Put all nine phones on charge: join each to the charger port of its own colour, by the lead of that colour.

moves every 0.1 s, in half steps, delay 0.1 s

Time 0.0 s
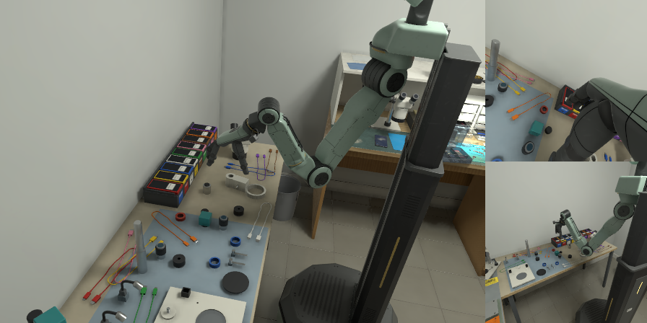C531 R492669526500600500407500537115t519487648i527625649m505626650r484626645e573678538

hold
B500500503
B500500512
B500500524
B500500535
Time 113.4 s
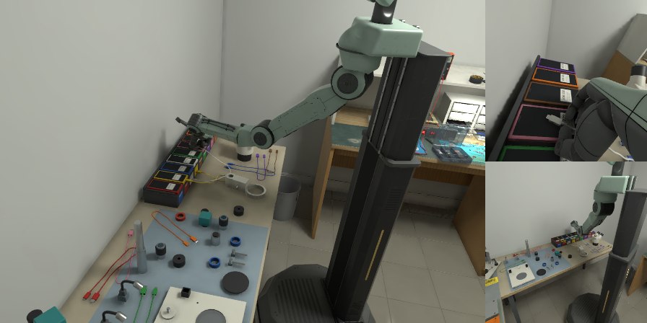C531 R449725658471594518551500586005t523539628i524574630m508552589r487549580e528661578

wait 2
Rt500502500i500497500
Rt499503500i500495500
hold
Rt500503500i501495500
Ri501495500
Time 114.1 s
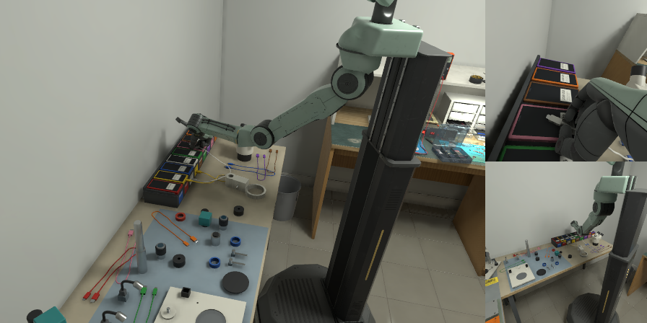C531 R449725658471594518551500586000t522542628i524570631m508552589r487549580e528661578

Rt500503501i501495500
Rt500503501i500495500
Rt500503501
Rt499504500
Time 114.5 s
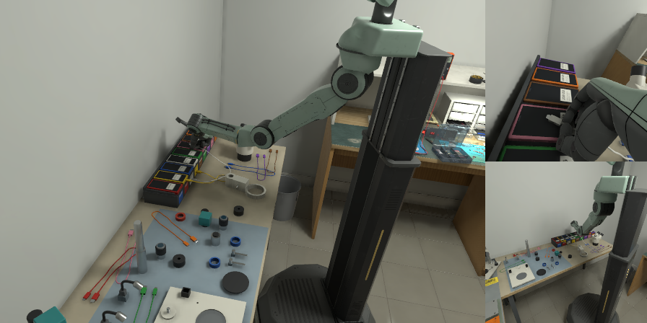C531 R449725658471594518551500586000t523545628i525564631m508552589r487549580e528661578

Rt499500499i500499499
Rt500503499i501496498m500500498r500500498
Rt500504498i501494497m500500496r500500496
hold
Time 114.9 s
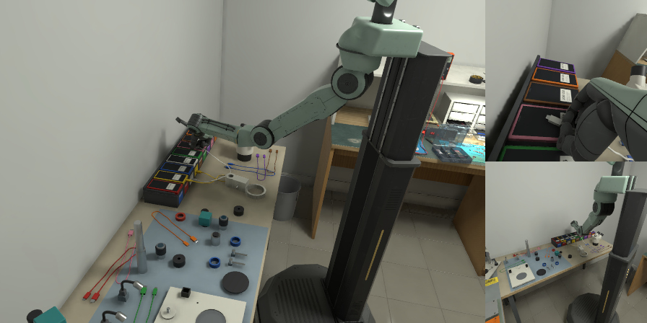C531 R449725658471594518551500586000t522546628i525563631m508552588r487549579e528661578

R500494500t500505498i501494497m500500496r500500496
R500482500m500500496r500500497
R507476487500496500500t500504498i501495497m500500496r500500497
R519482463500490500500t500503499i500497498m500500496r500501497
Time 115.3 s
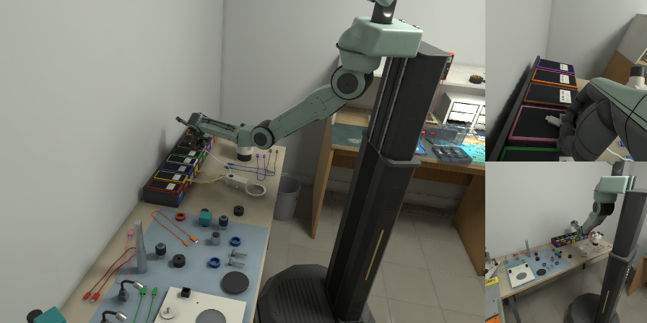C531 R449723658471594517551500586000t522545629i525563631m508552583r487549574e529663577

R527492443500486498500i501497498
R529498435499484496500t501504498i501496498m500501498r500501498
R532502433499484496500i501495497m500501498r500501498
R532502433498484498500t501505498m500501498r500501498
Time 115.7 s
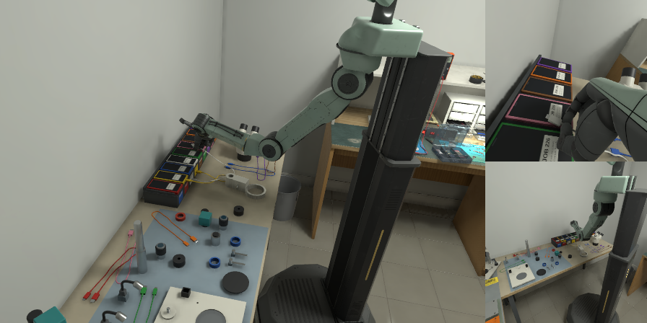C531 R455721645471595514541499591000t522545629i525563631m508553579r487550571e541674567

R532502433498484498500t501506497i501494496m500501498r500501498
R532502433499484496500m500501498
R532502433497484495500r500501498
R531502435497484495500m500500499
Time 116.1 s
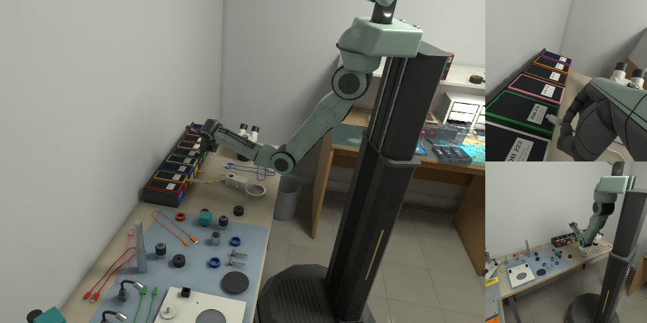C531 R462722630472595510530499595000t522545629i525563631m508554577r487551568e552682559

R525508444498486498500
R516518458498488498500
R503524476i501495497
R495528493t501503498i501496498r500500501
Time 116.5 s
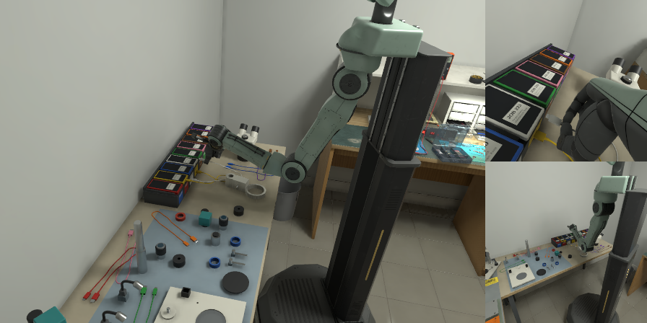C531 R467724619473596506520499598000t522545629i525563631m508554576r487552567e559685554

R494522501i501497498m500499502r500499502
Rm500499503r500499503
R500500500t500503499m500499503r500499503
Rm500500502
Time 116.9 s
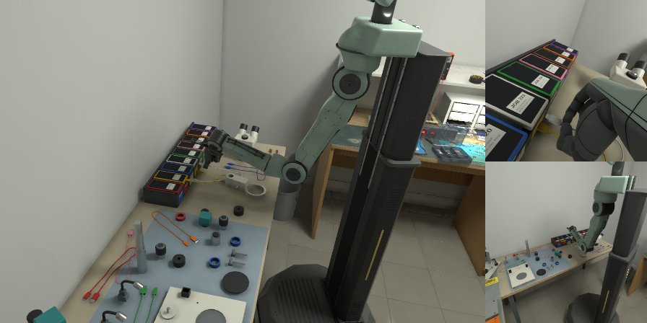C531 R466728619473596506520500598000t522545629i526563631m508553578r487551570e559685554

hold
R498500502498500498500
R496498501497500493500
R494498501496502491500
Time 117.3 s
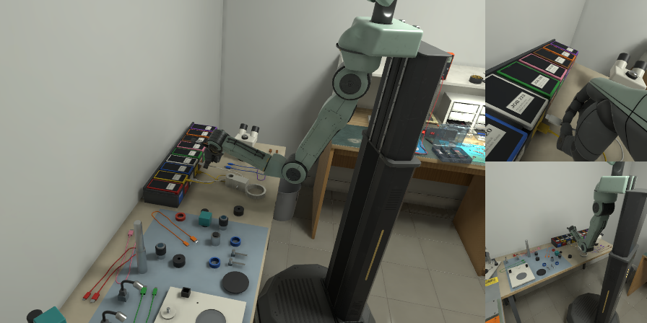C531 R466728619475597505520500598000t522545629i526563631m508553580r487550571e557685555

R494500501496502491500
R491498502497500493500
R491498502
R491500502
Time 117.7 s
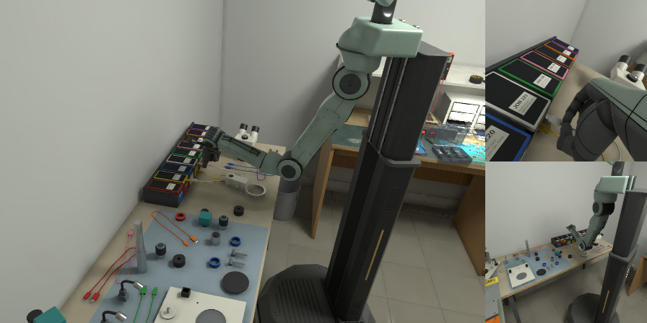C531 R465728619480598503521501598000t522545629i526563631m508553580r487550571e553683556

R491500502
R494500501
hold
R498500500
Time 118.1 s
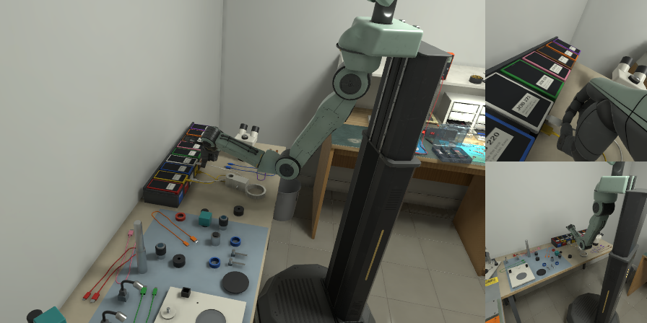C531 R463728620480598503521501598000t522545629i526563631m508553580r487550571e552682557

Rt501504498i500496498
Ri500495498
Rt501505497i501495497m500500498r500500498
Rt501503499i501496498m500500499r500500499
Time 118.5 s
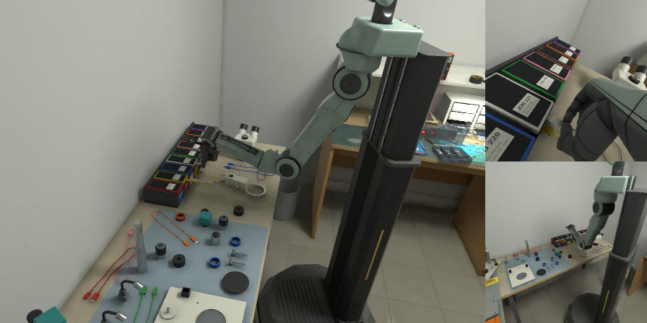C531 R463728620480598503521501598000t522545629i525563631m508553580r487550571e552682557

Rt501503498
Rm500500501r500500501
hold
Rt501503499m500500501
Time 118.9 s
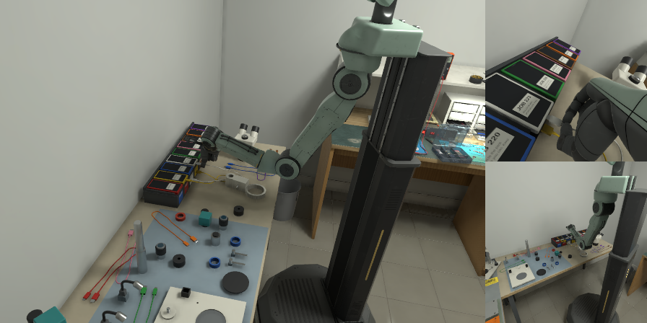C531 R463728620480598503521501598000t522545629i525563631m508553579r487550571e552682557

R500500500m500500501r500500501
R507500497
R513500497
R517502498500502502500
R515502499
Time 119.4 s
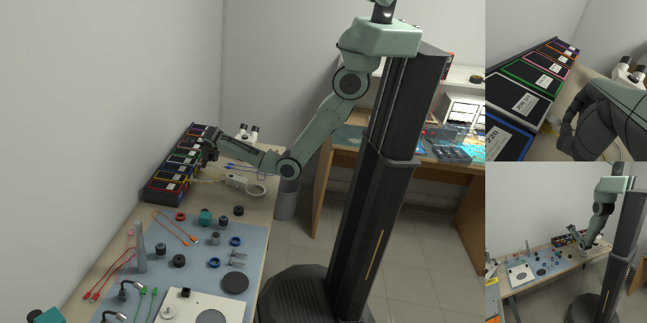C531 R465728619480598503521501598000t523545629i525562631m508553580r487550571e554683556

hold
Rt500504498m500500501
hold
hold
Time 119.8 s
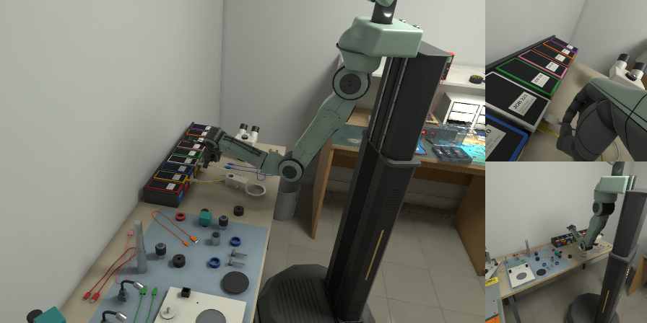C531 R466728619479598503522501598000t523545629i525562631m508553580r487550571e555684556

hold
R494500501
R489500502
hold
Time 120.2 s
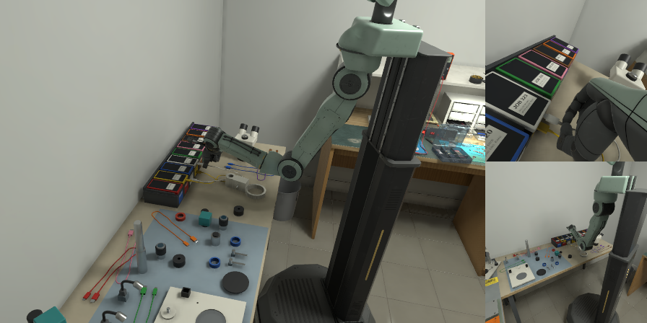C531 R465728619479598503522501598000t522545629i525562631m508553581r487550571e554683556

hold
hold
R500502502498498508500
R499506504497496514500
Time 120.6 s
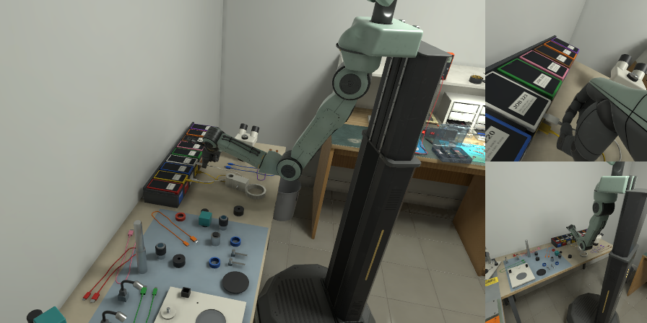C531 R465728619477597503521502598000t522545629i525562631m508553581r487550571e555683556

R501506504495496513500
R500504502495496511500
R500502502498498508500
R500502500
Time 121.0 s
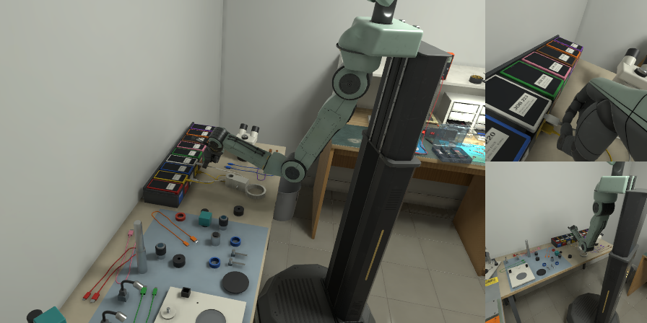C531 R465729620469595499518507598000t522545629i525562631m508553581r487550571e559685556

hold
hold
hold
hold
hold
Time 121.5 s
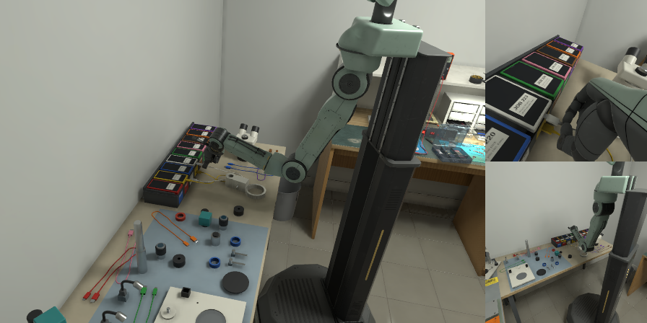C531 R464729620469595499518507598000t522545629i525562631m508553581r487550571e559685556

hold
hold
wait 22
R500498500498500498500
R498496500495502493500
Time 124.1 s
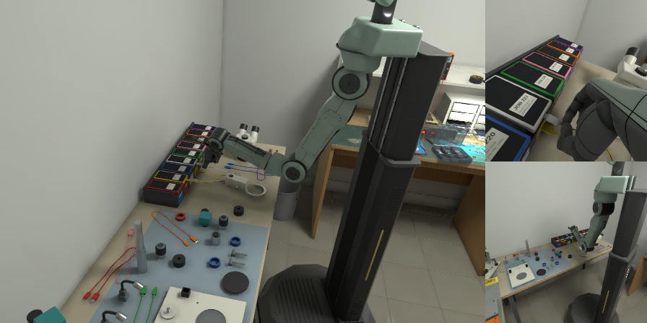C531 R465729620469595499518507598000t522545629i525562631m508553581r487550571e559685556

R496494499494504488500
R496494499495506487500
R496494499496504489500t501504498i501496497m500500499
R498496500497502493500t501505498m500500498r500500499
